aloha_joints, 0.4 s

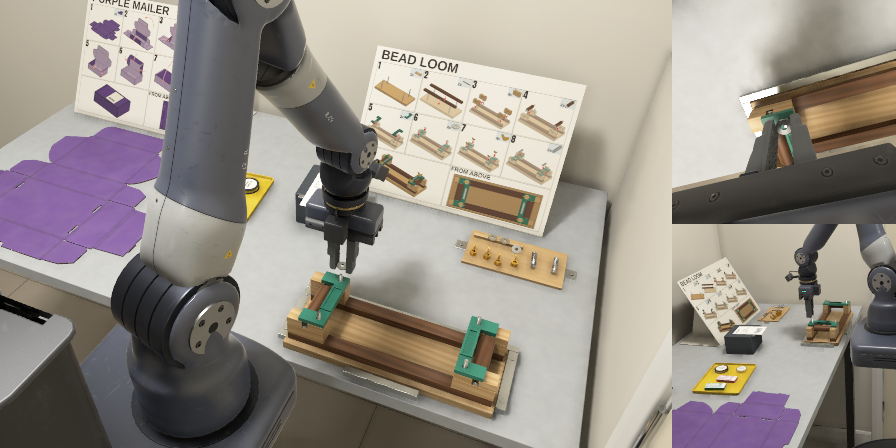R joints 16 26 116 0 38 -16, 363 -85 109, 0 0 -100, 0 -100 0, 17. Torso joints 539. Base. Camera -317 -341 789, 72 28 -64, 38 -92 2
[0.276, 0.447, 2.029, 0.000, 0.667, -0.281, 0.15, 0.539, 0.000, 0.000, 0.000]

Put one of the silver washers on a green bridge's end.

[0.282, 0.458, 2.054, 0.000, 0.631, -0.286, 0.00, 0.539, 0.000, 0.000, 0.000]
